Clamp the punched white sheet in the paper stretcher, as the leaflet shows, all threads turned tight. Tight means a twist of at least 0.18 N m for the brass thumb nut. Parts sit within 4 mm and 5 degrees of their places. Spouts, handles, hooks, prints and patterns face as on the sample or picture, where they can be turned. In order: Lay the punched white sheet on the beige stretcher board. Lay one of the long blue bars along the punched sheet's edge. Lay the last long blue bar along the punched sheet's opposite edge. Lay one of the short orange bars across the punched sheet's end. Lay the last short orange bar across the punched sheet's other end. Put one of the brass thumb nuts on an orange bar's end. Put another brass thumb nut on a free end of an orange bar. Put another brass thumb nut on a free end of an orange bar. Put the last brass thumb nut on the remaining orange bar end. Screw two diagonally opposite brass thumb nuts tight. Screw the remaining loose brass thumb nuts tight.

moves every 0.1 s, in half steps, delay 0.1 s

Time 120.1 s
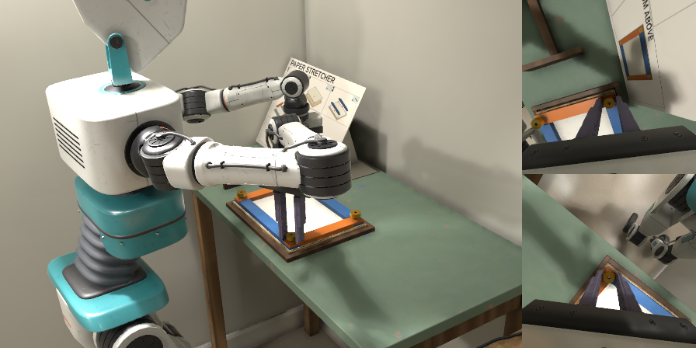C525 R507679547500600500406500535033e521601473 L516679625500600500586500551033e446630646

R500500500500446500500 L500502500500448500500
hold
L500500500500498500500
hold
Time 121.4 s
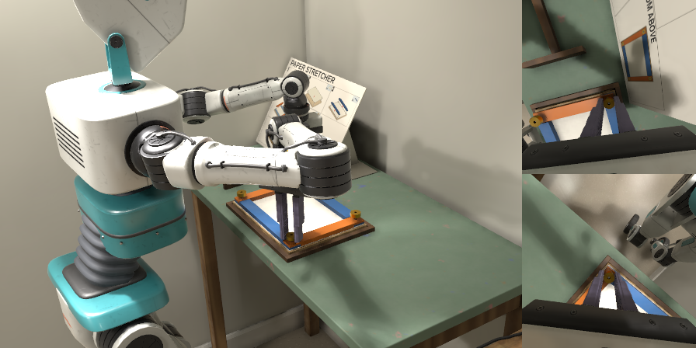C525 R507679547500600500424500565025e521601473 L516679625500600500598500517024e446628647

R500500500500616500500 L500500500500614500504
R500500500500616500500 L500500500500614500500
R500500500500616500500e500494500 L500500500500616500500
R500500500500616500500 L500500500500616500504
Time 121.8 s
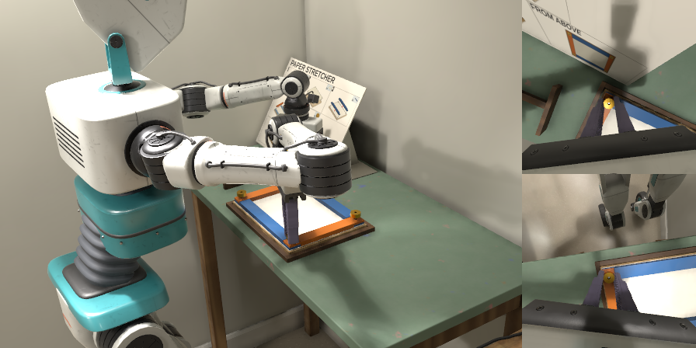C525 R507679547500600500502500600025e521601473 L516679625500600500577500436023e446625648

R500500500500614500500 L500500500500614500500e499484507
R500500500500614500500 L500500500500614500500
R500500500500616500500 L500500500500616500500
R500500500500616500500 L500500500500616500500
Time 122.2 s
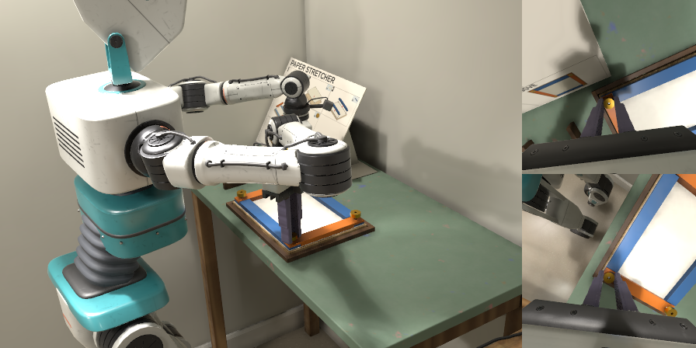C525 R507679547500600500578500562025e521601474 L516679625500600500499500400023e446623650

R500500500500614500500e500494500 L500500500500616500500
R500500500500614500500 L500500500500614500500e498488505
R500500500500616500500 L500500500500614500500
R500500500500616500500 L500500500500616500500
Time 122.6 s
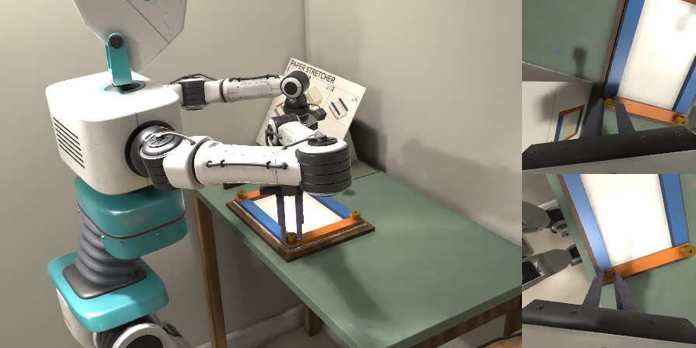C525 R507679547500600500598500480025e521601474 L516679625500600500423500436023e446620650

R499500498500616500500 L500500500500616500500
R500500500500616500500 L500500500500616500500e498486505
R500500500500614500500e500494500 L500500500500614500500
R500500500500614500500 L500500500500614500500
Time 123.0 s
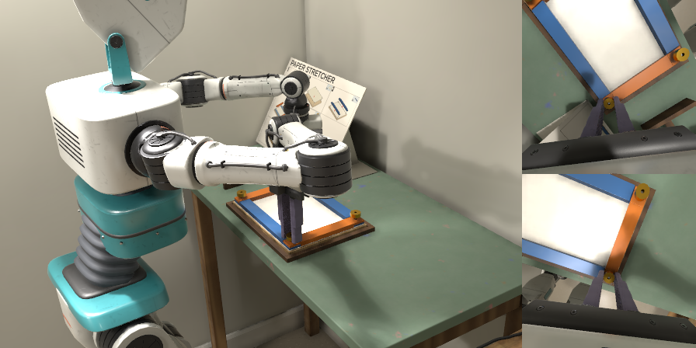C525 R507679547500600500546500411025e521601474 L516679625500600500402500519023e446618651

R500500500500616500500 L500500500500616500500
R500500500500616500500 L500500500500616500500
R500500500500614500500e500500500 L500500500500614500500
R500500500500604500500 L500500500500604500500
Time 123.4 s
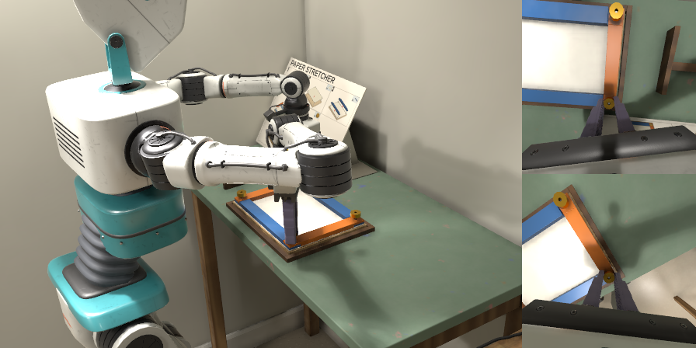C525 R507679547500600500462500408025e521601474 L516679625500600500452500588023e445617651

R500500500500588500500 L500500500500588500500
R500500500500552500500 L500500500500552500500
R500500500500518500500 L500500500500518500500
hold
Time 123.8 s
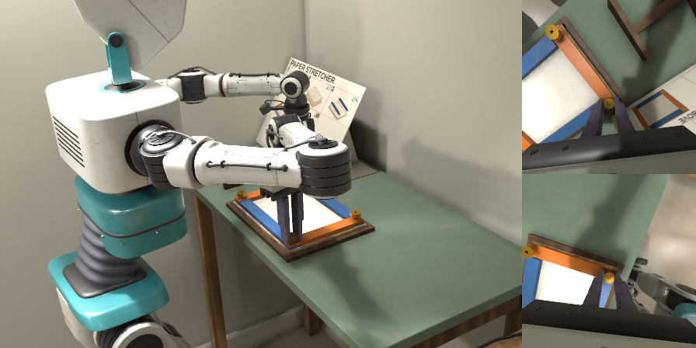C525 R507679547500600500420500439025e521602474 L516679625500600500503500600023e445617651

hold
R500500500500500500510 L500500500500500500510
R500500500500500500508
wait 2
R500500500500494500500 L500500500500494500500
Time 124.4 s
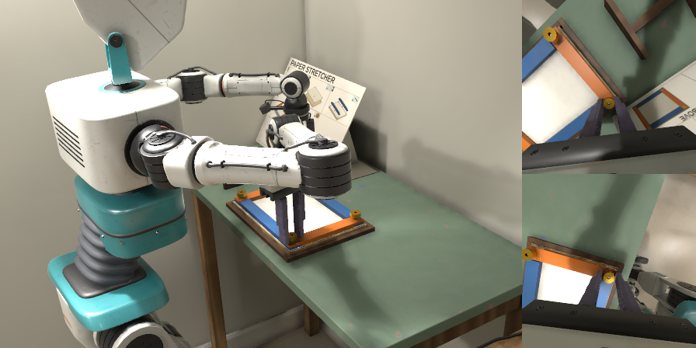C525 R507679547500600500420500440034e521602474 L516679625500600500503500600033e446617651

R500500500500462500500e500494500 L500500500500462500500
R500500500500426500500 L500500500500426500500
R500500500500402500500 L500500500500402500500e502500499
R500500500500390500500 L499500498500390500500
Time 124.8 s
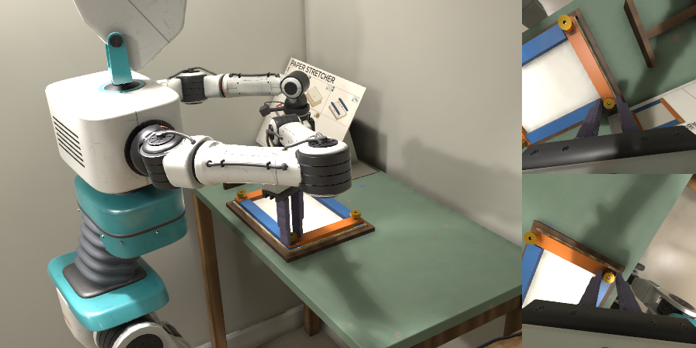C525 R507679547500600500449500414033e521601474 L516679625500600500465500594033e446617651

R500500500500386500500e500496500 L500498500500386500500
R498500501500386500500 L498500501500386500500
R498498501500386500500 L500500500500386500500
R500500500500384500500e499498498 L500500500500384500500e499504498
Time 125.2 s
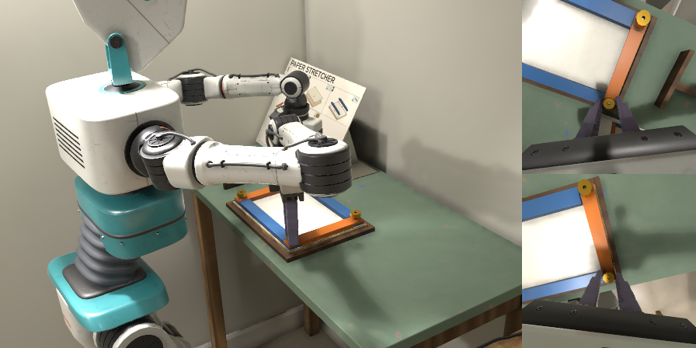C525 R507679547500600499532500405033e521601474 L516679625500600500406500534033e445619651

R502500499500384500500 L500500500500384500500
R500500500500386500500 L500500500500386500500
R500500500501386502500 L500502500500386500500
R500500500501386502500e498498496 L500500500500384500500
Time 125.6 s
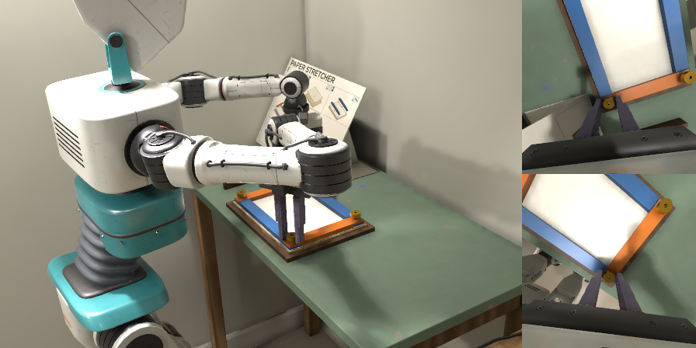C525 R507679547500600500593500464033e521602474 L516679625500600500414500450033e445621650

R500500500500386500500 L499500498500384500500e501506497
R500500500500384500500 L500500500500386500500
R500500500500384500500 L500500500500386500500
R500500500500386500500e500498500 L500500500498386501500
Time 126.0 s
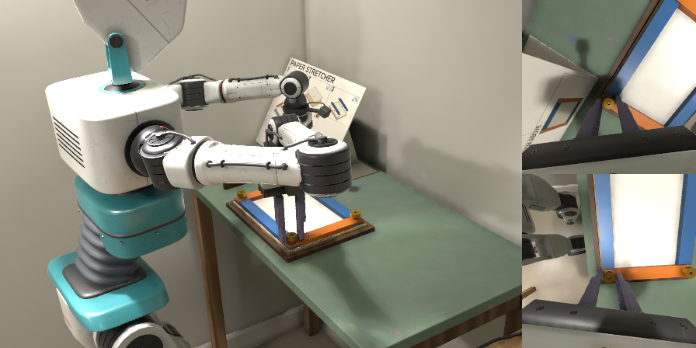C525 R507679547500600500587500549033e521602474 L516679625500600500484500401033e445623650

R500500500500386500500 L500500500498386501500e501506497
R500500500500384500500 L500500500500384500500
R500500500500384500500 L500500500500384500500
R500500500500386500500e500496500 L500500500500386500500
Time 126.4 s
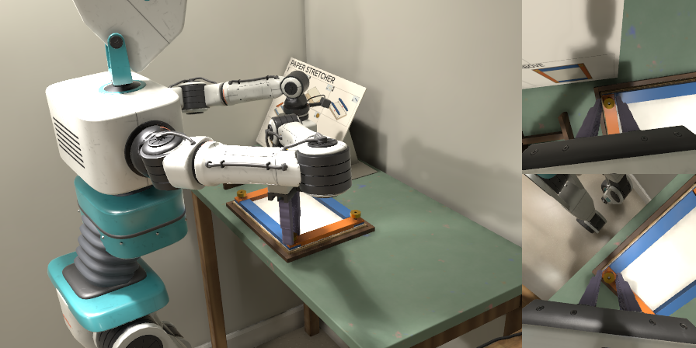C525 R507679547500600500518500598033e521602473 L516679625500600500565500424033e446625649

R500500500500386500500 L500500500500386500500
R500500500500384500500 L500500500500384500500
R500500500500384500500 L500500500500384500500e498510496
R500500500500388500500 L500500500500386500500
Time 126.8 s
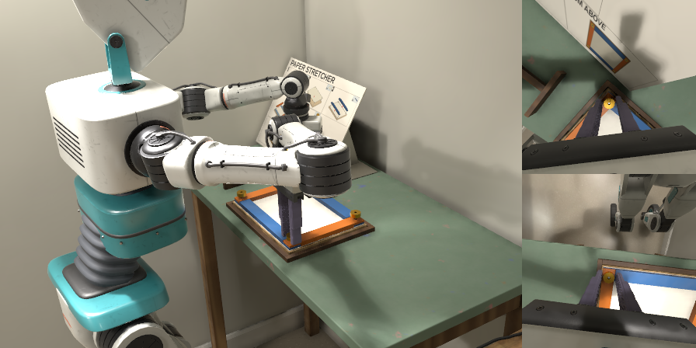C525 R507679547500600500436500577033e521602473 L516679625500600500600500502033e446628647

R500500500500396500500e500492504 L500500500500396500500
R502500499499412498485 L500500500500412500484
R500500500499448498500 L500500500500448500500
R500500500500482500500
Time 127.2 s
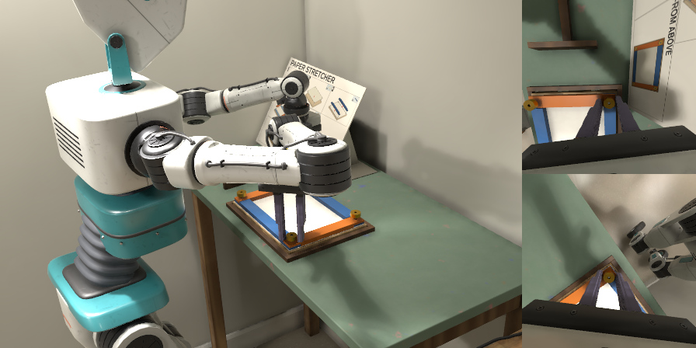C525 R507679547500600500401500516033e521601474 L516679625500600500574500567033e446630646

R500500500 L500500500500498500500
hold
hold
R500500500500506500500 L500500500500506500500
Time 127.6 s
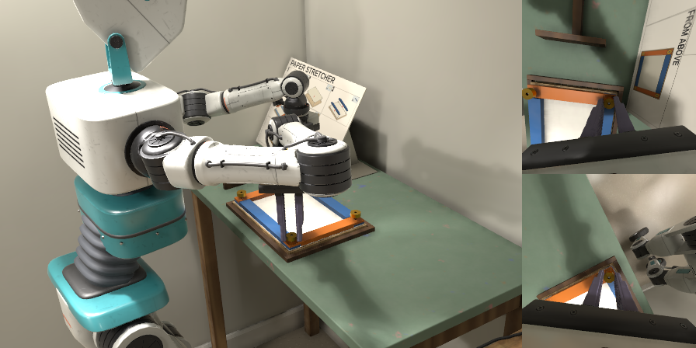C525 R507679547500600500401500513025e521601473 L516679625500600500572500570023e446630646

R500500500500538500492 L500500500500538500500
R500500500500574500500 L500500500500574500500
R500500500500598500500 L500500500500598500500
R500500500500610500500e501498502 L500500500500610500500e499480512
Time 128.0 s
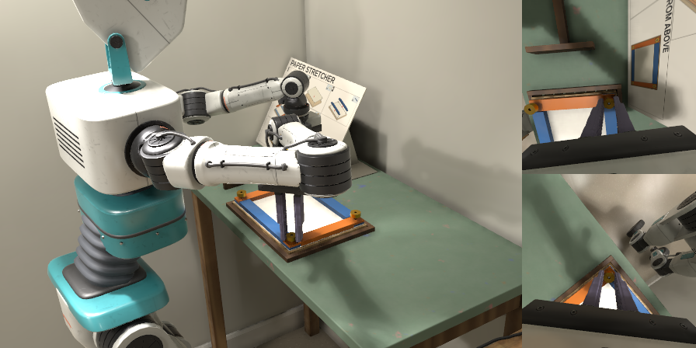C525 R507679547500600500413500549025e521602473 L516679625500600500593500537023e446629647

R500500500500614500500 L500500500500614500500
R500500500500614500500 L500500500500614500500
R500500500500616500500e500496500 L500500500500616500500
R500500500500616500500 L500500500500616500500
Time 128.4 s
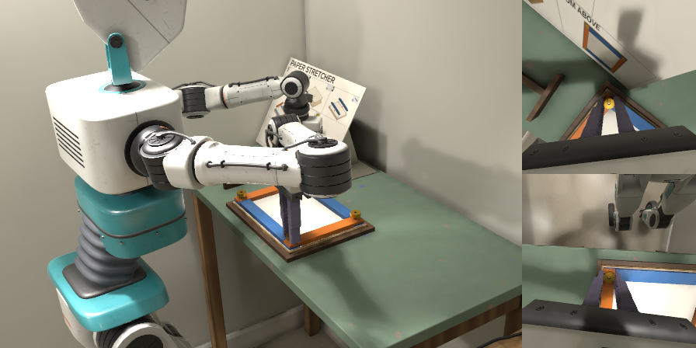C525 R507679547500600500481500598025e521601474 L516679625500600500589500454023e446626648

R500500500500616500500 L500500500500614500500
R500500500500616500500 L500500500500614500500e499482507
R500500500500614500500 L500500500500616500500
R500500500500614500500 L500500500500616500500
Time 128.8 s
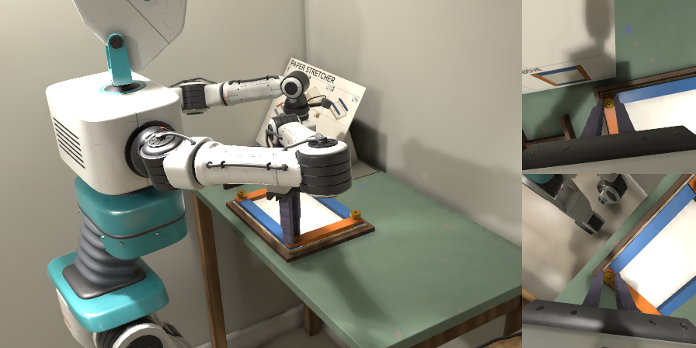C525 R507679547500600500564500577025e521601474 L516679625500600500521500402023e446622650

R500500500500616500500e500500500 L500500500500616500500
R500500500500616500500 L500500500500614500500
R500500500500614500500e499496498 L500500500500614500500
R500500500500614500500 L500500500500616500500
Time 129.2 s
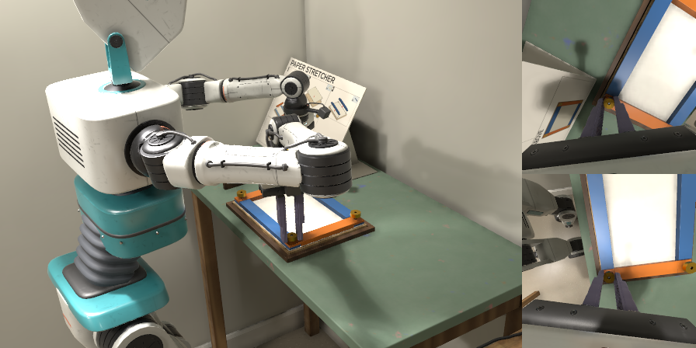C525 R507679547500600500600500500025e521601474 L516679625500600500438500421023e446621650

R500500500500616500500 L500500500500616500500
R500500500500616500500e500498500 L500500500500616500500e498486505
R500500500500616500500 L500500500500614500500
R500500500500616500500 L500500500500614500500
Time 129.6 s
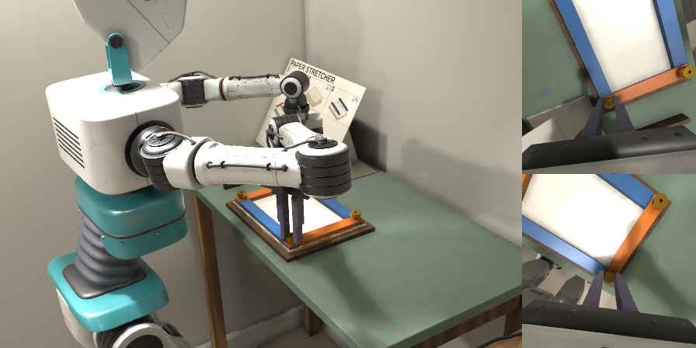C525 R507679547500600500564500423025e521601473 L516679625500600500400500498023e446618651

R500500500500614500500 L500500500500616500500
R500500500500614500500e500496504 L500500500500616500500
R500500500500616500500 L500500500500616500500
R500500500500614500500 L500500500500614500500
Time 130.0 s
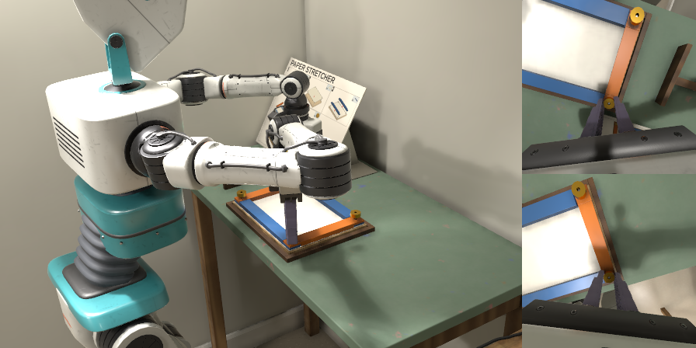C525 R507679547500600500482500402025e521601473 L516679625500600500435500576023e445617651

R500500500500604500500 L500500500500604500500
R500500500500588500500e500498504 L500500500500588500500
R500500500500552500500 L500500500500552500500
R500500500500518500500 L500500500500518500500
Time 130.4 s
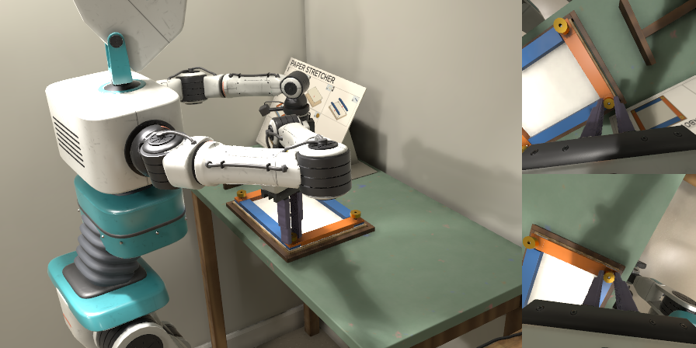C525 R507679547500600500422500438025e521601473 L516679625500600500500500600023e445617651

hold
hold
R500500500500500500510 L500500500500500500510
R500500500500500500508
hold
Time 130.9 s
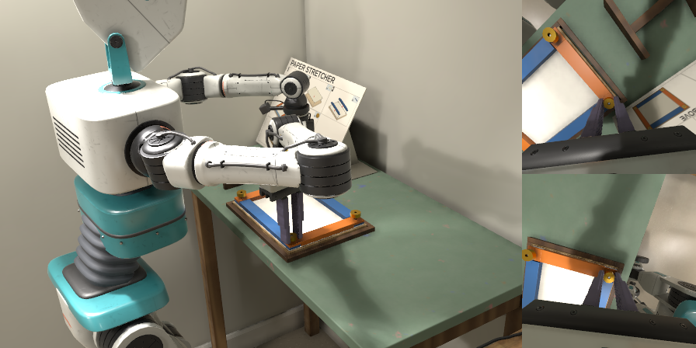C525 R507679547500600500420500440025e521601473 L516679625500600500504500600025e445617651

hold
R500500500500494500500 L500500500500494500500e499492503
R500500500500462500500 L500500500500462500500
R500500500500426500500e500494504 L500500500500426500500
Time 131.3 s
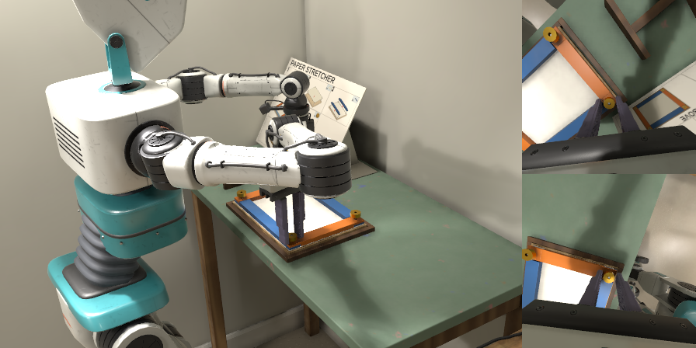C525 R507680547500600500423500436033e521602473 L516679625500600500498500600033e445616652

R500500500500402500500 L500500500500402500500
R500500500500390500500 L500500500500390500500
R499500498500386500500 L500500500500386500500
R500500500500386500500e501498502 L500500500500384500500
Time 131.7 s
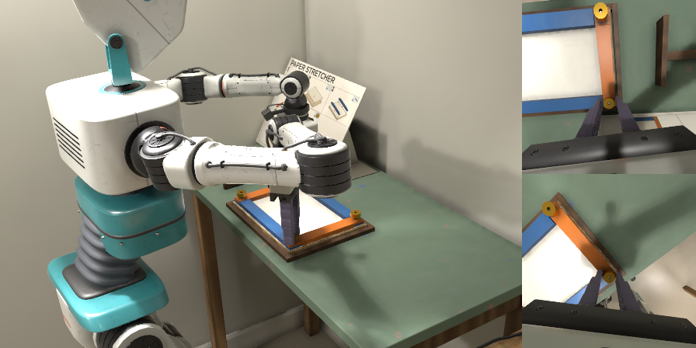C525 R507680547500600500488500401033e521602473 L516679625500600500430500571033e445618651

R500500500500386500500 L500500500500384500500
R500500500500384500500 L500502500500386500500
R500500500500384500500e500498500 L500502500500386500500e500504500
R500500500500384500500 L500500500500384500500
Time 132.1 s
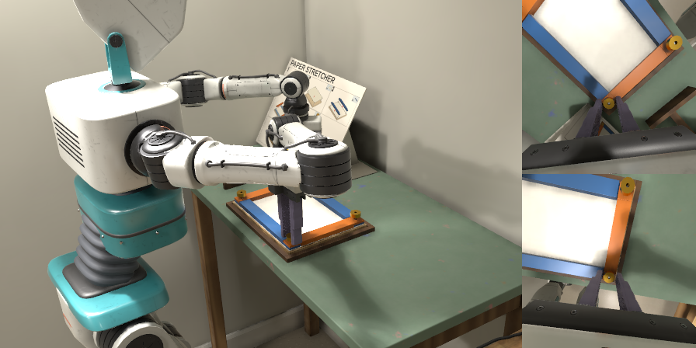C525 R507680547500600500569500428033e521601474 L516680625500600500400500491033e445620651

R500500500500386500500 L500498500500384500500
R500500500500386500500e500498500 L500500500500386500500
R500500500500384500500 L500500500500386500500
R500500500500384500500 L499500498500384500500
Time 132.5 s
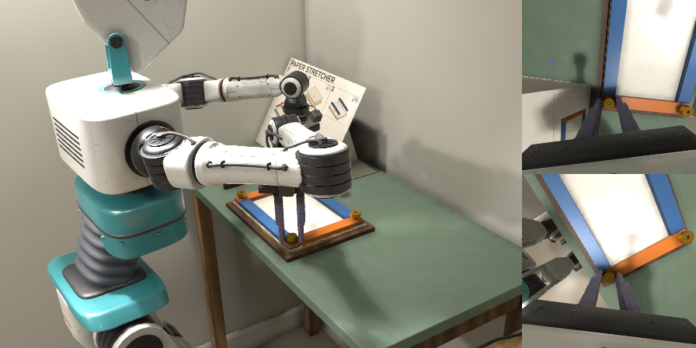C525 R507679547500600500600500507033e521601474 L516679625500600500443500418033e445622650

R500500500500386500500 L499500498500384500500e501506497
R500500500500386500500e499494498 L500500500498386501500
R500500500500384500500 L500500500498386501500
R501500502500384500500 L500500500500384500500
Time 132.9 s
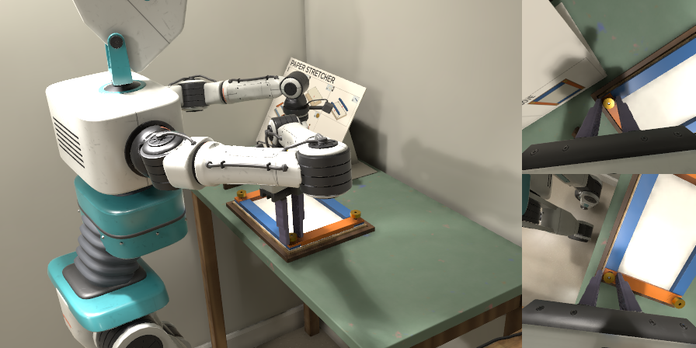C525 R507680547501600500559500581033e521601474 L516679625500600500527500404033e446623650

R500500500498386501500 L500500500500384500500
R500500500498386501500e502496499 L500500500500386500500
R500500500500384500500 L500500500500386500500
R500500500500384500500 L500500500500384500500e500508496
